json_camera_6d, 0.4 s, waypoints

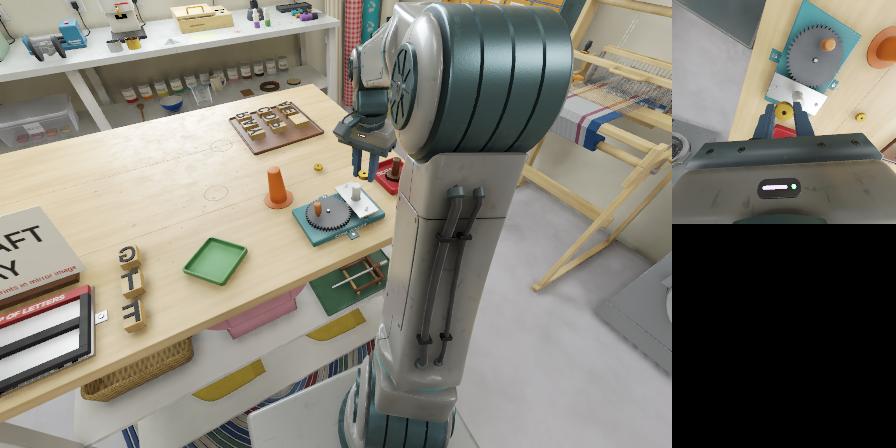R 63 -113 690, 0 68 73, -85 -38 36, 26. Base. Head -23 47. Camera 568, 0 -69 -73
{"arm": {"position": [0.063, -0.113, 0.690], "rotation": [-0.527, 0.621, -0.580, -0.850, -0.381, 0.363], "gripper": 0.026}, "base": [0.000, 0.000, 0.000], "head": [-0.394, 0.826]}

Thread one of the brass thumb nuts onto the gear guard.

{"arm": {"position": [0.074, -0.066, 0.721], "rotation": [-0.496, 0.633, -0.594, -0.868, -0.357, 0.345], "gripper": 0.000}, "base": [0.000, 0.000, 0.000], "head": [-0.393, 0.824]}
